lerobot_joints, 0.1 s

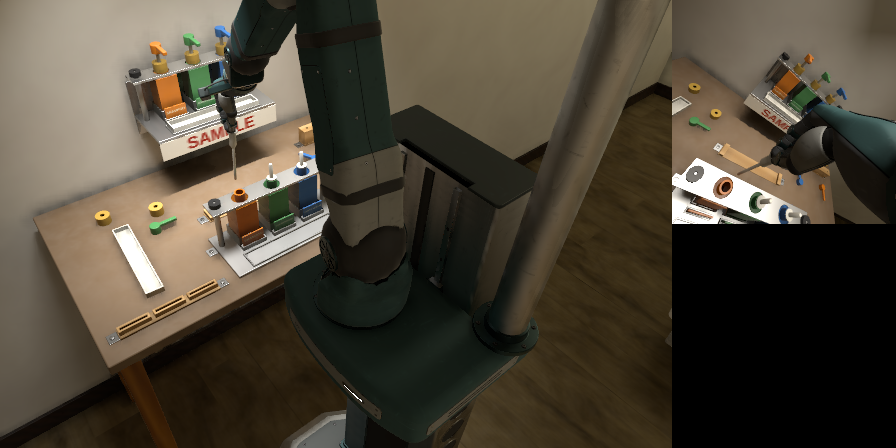R joints 99 13 120 8 0, -7 -510 1134, 0 -2 -100, -16 -99 2, 0, tips 15 40 124, 21 49 124, 4 56 126. Torso joints 751. Base. Camera 400 370 1720, -46 -58 -67, -79 61 2
{"j1.pos": 99.1, "j2.pos": 13.1, "j3.pos": 120.4, "j4.pos": 8.3, "j5.pos": -0.1, "grip.pos": 0, "thumb_x.pos": 14.8, "thumb_y.pos": 40.4, "thumb_z.pos": 123.9, "index_x.pos": 21.1, "index_y.pos": 49.0, "index_z.pos": 124.4, "middle_x.pos": 4.1, "middle_y.pos": 56.0, "middle_z.pos": 126.1, "t1.pos": 751.0, "forward.pos": 0.0, "left.pos": 0.0, "turn_left.pos": 0.0}

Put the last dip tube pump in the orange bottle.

{"j1.pos": 97.9, "j2.pos": 9.1, "j3.pos": 125.4, "j4.pos": 7.2, "j5.pos": -0.6, "grip.pos": 0, "thumb_x.pos": 16.3, "thumb_y.pos": 51.4, "thumb_z.pos": 120.4, "index_x.pos": 20.0, "index_y.pos": 42.5, "index_z.pos": 122.4, "middle_x.pos": 4.1, "middle_y.pos": 50.0, "middle_z.pos": 123.1, "t1.pos": 750.9, "forward.pos": 0.1, "left.pos": 0.0, "turn_left.pos": 0.0}
